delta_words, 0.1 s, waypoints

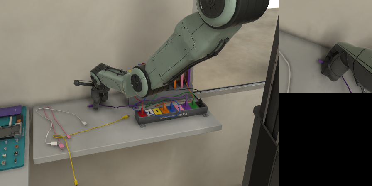R -209 764 1298, -13 99 0, -1 0 100, 0, tips 22 47 129, 25 64 131, 8 52 90, -13 48 80. Camera 1612, 0 47 88, 100 1 0

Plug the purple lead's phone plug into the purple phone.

R right 1 down 3 near 1 tipaway 0 open 1t504522486i505479485m500500496r500500496
